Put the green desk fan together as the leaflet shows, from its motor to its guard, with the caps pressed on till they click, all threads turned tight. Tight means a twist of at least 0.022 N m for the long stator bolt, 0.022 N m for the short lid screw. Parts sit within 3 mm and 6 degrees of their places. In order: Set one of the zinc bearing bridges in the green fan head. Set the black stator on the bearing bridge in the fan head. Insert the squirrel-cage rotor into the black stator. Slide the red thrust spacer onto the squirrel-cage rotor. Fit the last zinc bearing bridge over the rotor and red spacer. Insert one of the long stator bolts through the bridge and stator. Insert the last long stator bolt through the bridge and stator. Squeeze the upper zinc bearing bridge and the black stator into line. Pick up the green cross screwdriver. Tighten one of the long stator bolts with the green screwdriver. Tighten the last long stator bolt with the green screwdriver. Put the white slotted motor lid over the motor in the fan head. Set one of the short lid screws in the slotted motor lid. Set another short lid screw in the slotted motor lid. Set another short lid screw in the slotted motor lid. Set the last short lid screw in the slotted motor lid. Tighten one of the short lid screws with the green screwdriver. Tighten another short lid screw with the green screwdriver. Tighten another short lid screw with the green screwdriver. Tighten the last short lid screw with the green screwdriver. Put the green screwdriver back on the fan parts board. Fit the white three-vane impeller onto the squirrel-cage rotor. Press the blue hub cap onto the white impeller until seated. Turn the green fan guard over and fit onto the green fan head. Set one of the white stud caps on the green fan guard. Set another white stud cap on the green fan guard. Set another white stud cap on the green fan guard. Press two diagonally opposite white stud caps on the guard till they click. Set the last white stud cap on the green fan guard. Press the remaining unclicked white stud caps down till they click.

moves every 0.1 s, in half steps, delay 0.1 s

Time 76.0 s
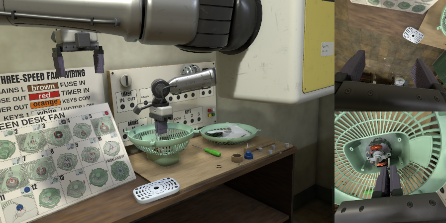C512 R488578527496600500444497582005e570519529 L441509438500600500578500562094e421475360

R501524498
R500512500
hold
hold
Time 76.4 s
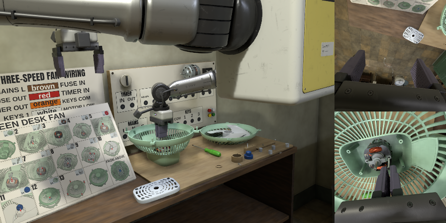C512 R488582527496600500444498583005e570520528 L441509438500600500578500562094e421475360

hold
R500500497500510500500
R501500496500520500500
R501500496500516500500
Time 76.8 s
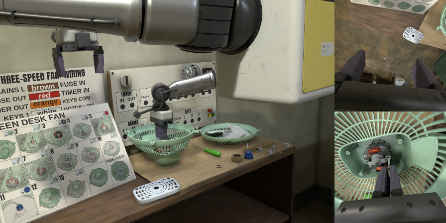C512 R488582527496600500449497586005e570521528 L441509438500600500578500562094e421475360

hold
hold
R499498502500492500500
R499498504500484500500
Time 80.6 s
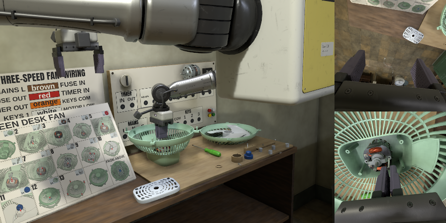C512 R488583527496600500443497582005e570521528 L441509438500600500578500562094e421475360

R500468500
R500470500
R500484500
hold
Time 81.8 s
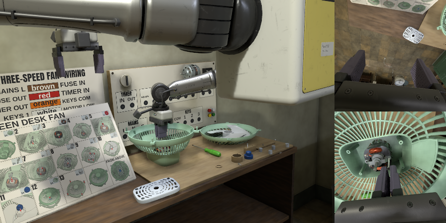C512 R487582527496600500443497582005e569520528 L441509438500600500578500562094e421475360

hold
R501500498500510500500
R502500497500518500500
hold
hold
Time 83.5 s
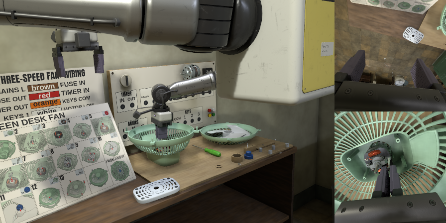C512 R488583526496600501458497591005e570522528 L441509438500600500578500562094e421475360

R500500500
hold
R500500500500504500500
R500500500500508500500
R500502500500508500500
R500506500
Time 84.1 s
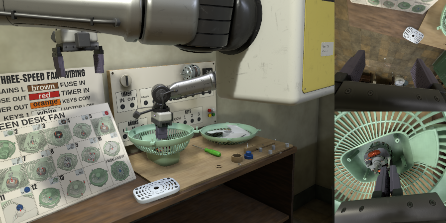C512 R488583526496600501461497592005e570522528 L441509438500600500578500562094e421475360

hold
hold
hold
R500516500
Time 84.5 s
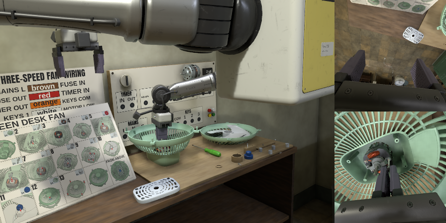C512 R488584526496600501462497593005e570522527 L441509438500600500578500562094e421475360

R500532500
R501528498
hold
hold
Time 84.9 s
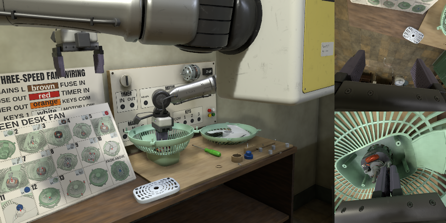C512 R488589526496600501462497593005e569524526 L441509438500600500578500562094e421475360

hold
R500500500500500500510
R500500500500500500508
hold
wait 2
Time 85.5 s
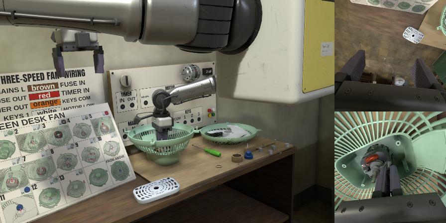C512 R488589526496600501462497593008e570524526 L441509438500600500578500562094e421475360

hold
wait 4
R500496500
R500480500
R500462500
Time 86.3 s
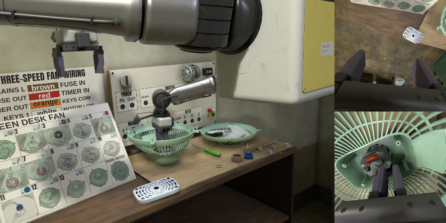C512 R488588526496600501462497593013e570523527 L441509438500600500578500562094e421475360

R499454502
R499456502
R500470500
R500488500
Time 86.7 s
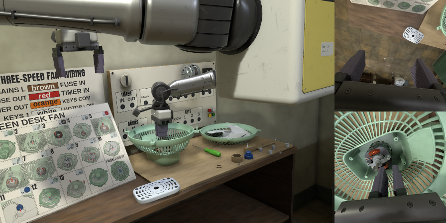C512 R488579526496600501462497593013e571520529 L441509438500600500578500562094e421475360

hold
hold
R531486499500498500500
R564474500500496500503
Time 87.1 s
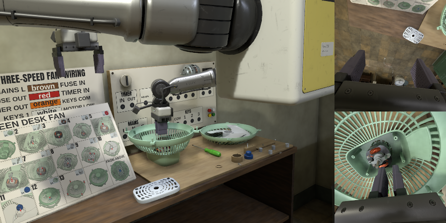C512 R490577526496600501462497592013e573519530 L440509438500600500578500562094e421475360

R593464505498496499500
R602462504498494499505
R607464503500494497500
R611472501500492497500
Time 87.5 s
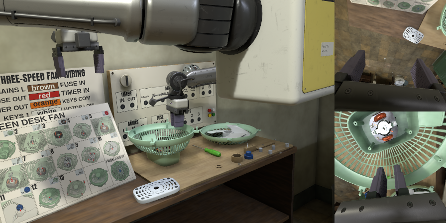C512 R510570527496600501458498591018e592515537 L441509438500600500578500562094e421475360

R614482501500490497500
R616490502500488497500
R616498502498488496500
R616506502498488496500
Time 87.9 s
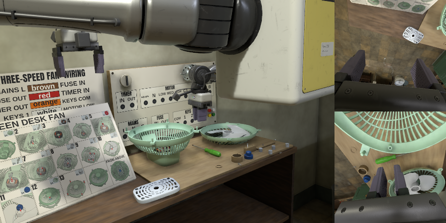C512 R534567527498600501451498587018e615511538 L441509438500600500578500562094e421475359

R614516501498488496500
R611528501500490497500
R608540502500492497500
R603550502
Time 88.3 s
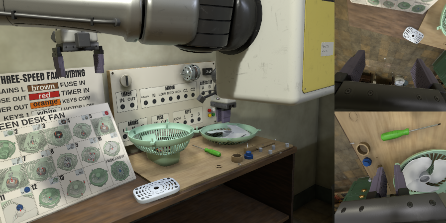C512 R557573528500600500445500583018e637509534 L441509438500600500578500562094e421475360

R596560502
R588562501500498500500
R570550502
R547534502
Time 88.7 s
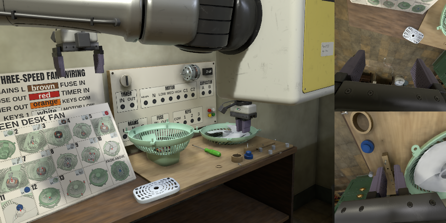C512 R575584528500600500444500583018e651507527 L441510438500600500578500562094e421475360

R523518500
R507506501
R503502500
hold
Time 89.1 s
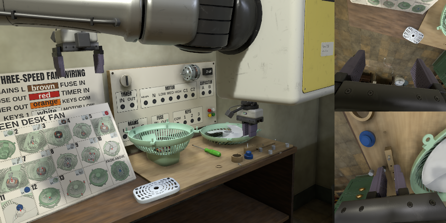C512 R579587528500600500444500583018e653507526 L441509438500600500578500562094e421475360

R500500500
hold
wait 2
R502518501
R502536501
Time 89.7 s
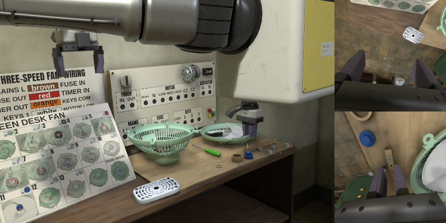C512 R579588528500600500444500583018e653508526 L441509438500600500578500562094e421475360

R501544498
R500538500
R502522501
hold
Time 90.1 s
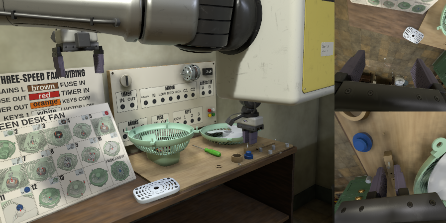C512 R579596528500600500444500583018e651511526 L441509438500600500578500562094e421475360

R500500500
R500500500500500500482
hold
hold
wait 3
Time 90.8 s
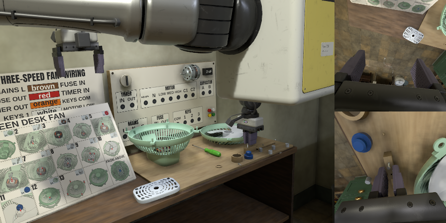C512 R579596528500600500444500583006e651511526 L441509438500600500578500562094e421475360

hold
hold
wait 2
R498474499
R493448499e506474505
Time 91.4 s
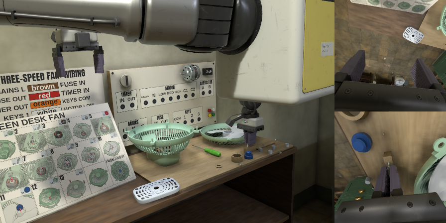C512 R579594528500600500444500583005e651510526 L441509438500600500578500562094e421475360

R471428498
R447420493
R429416490
R425416489
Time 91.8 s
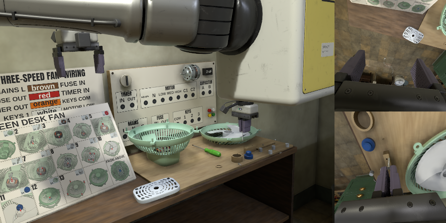C512 R569578527500600500444500583005e647507530 L441509438500600500578500562094e421475360

R420422488
R415430489
R406444487
R399458486e398502529
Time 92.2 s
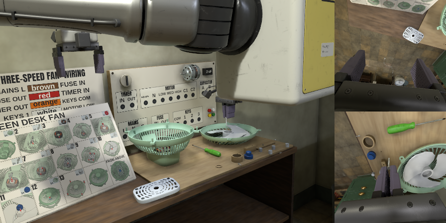C512 R552563525500600500444500583005e632507536 L441509438500600500578500562094e421475360

R393476484
R390492484
R390508482
R391518483
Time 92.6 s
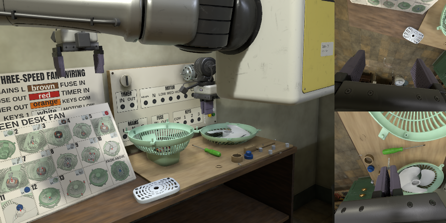C512 R529560521500600500444500583005e608510539 L441509438500600500578500562094e421475360

R394532485
R399544486
R406556487
R413562487
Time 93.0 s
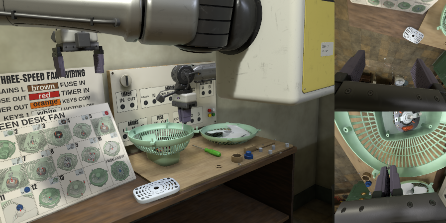C512 R507569518500600500444500583005e587516535 L441509438500600500578500562094e421475360

R429556490
R448542492
R471526498
R488512499
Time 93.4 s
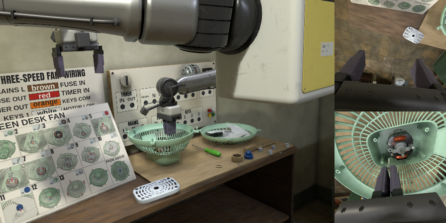C512 R496578516500600500444500583005e575520530 L441509438500600500578500562094e421475360

R497504500
hold
hold
hold
R500502500498500506500
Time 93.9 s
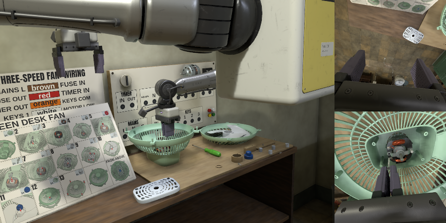C512 R495578516500600500444500583005e575520530 L441509438500600500578500562094e421475360

R500502500497500510500
R502502501497500508500
hold
hold
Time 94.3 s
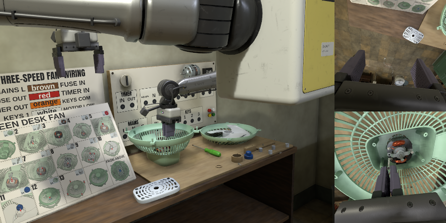C512 R495578516495600498444499583005e577521531 L441509438500600500578500562094e421475360

hold
hold
R498512499
R498524499
R498524499
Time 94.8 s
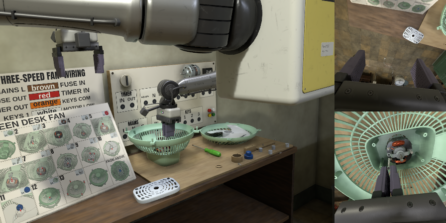C512 R495580516495600498444499583005e577522530 L441509438500600500578500562094e421475360

R500512500
hold
hold
hold
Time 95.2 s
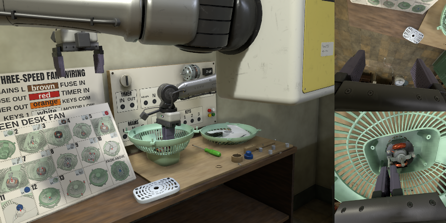C512 R495582516495600498444499583005e577523530 L441509438500600500578500562094e421475360

R500502500500496500500
R502502501500494500500
R502502501500494500500
hold
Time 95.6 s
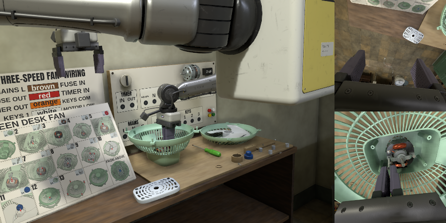C512 R495583516495600498441499581005e577523530 L441509438500600500578500562094e421475360

R500500500
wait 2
R500498500500504500500
R500498500500506500500
hold
